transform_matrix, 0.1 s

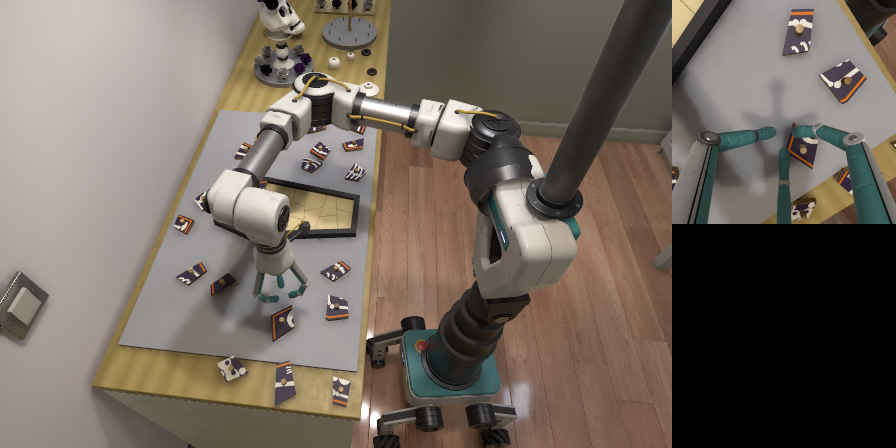R 500 1 71, 0 -1 -100, -20 98 -1, 25, tips 0 -19 200, 17 9 199, -16 9 199. Base. Camera 396 446 920, -2 -60 -80, -100 5 -1
matrix: -0.980 -0.201 0.001 0.500 -0.201 0.980 -0.008 0.001 0.001 -0.008 -1.000 0.071; gripper: 0.025; thumb: 0.000 -0.019 0.200; index: 0.017 0.009 0.199; middle: -0.016 0.009 0.199
base: 0.000 0.000 0.000

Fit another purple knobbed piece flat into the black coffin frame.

matrix: -0.980 -0.200 0.000 0.501 -0.200 0.980 -0.005 0.000 0.001 -0.005 -1.000 0.071; thumb: 0.000 -0.018 0.199; index: 0.016 0.009 0.199
base: 0.004 0.029 0.024
